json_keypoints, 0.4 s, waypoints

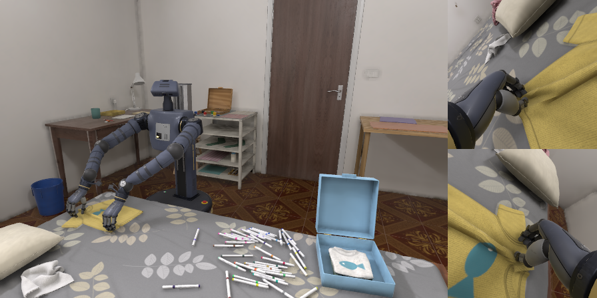R 684 -149 16, 1 -1 -100, 100 -1 1, 25, tips 15 28 124, 21 68 125, 4 67 126, -12 68 122, -28 70 109. L 685 118 14, 1 0 -100, -100 1 -1, 5, tips 16 -40 121, 20 -59 124, 4 -62 124, -13 -60 122, -28 -61 109. Base. Camera 1508 1233 791, -84 -46 -28, -48 88 0
{"right": {"points": [682.0, -148.4, 135.8, 661.2, -148.9, 15.5, 706.0, -149.2, 16.1], "thumb": [15.1, 27.7, 124.2], "index": [20.9, 67.5, 125.4], "middle": [3.5, 67.5, 125.6], "ring": [-12.3, 68.1, 121.8], "little": [-27.6, 70.3, 109.1]}, "left": {"points": [684.2, 118.1, 134.0, 672.8, 118.3, 13.9, 697.5, 118.0, 14.1], "thumb": [15.8, -40.4, 121.5], "index": [20.4, -58.5, 123.7], "middle": [4.1, -61.7, 123.7], "ring": [-12.7, -59.7, 121.8], "little": [-28.0, -61.4, 108.9]}, "base": [0.0, 0.0, 0.000]}

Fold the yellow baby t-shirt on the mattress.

{"right": {"points": [681.0, -148.6, 130.1, 669.7, -149.5, 10.0, 694.3, -149.7, 10.2], "thumb": [17.2, 45.9, 118.0], "index": [20.9, 57.4, 122.3], "middle": [3.9, 62.1, 123.3], "ring": [-12.3, 62.1, 121.8], "little": [-27.6, 64.3, 109.1]}, "left": {"points": [684.1, 118.0, 129.7, 665.7, 118.5, 9.7, 702.9, 118.1, 9.8], "thumb": [14.7, -30.1, 124.4], "index": [20.5, -63.6, 124.9], "middle": [4.1, -64.8, 124.9], "ring": [-12.7, -63.9, 121.9], "little": [-28.0, -65.6, 108.9]}}
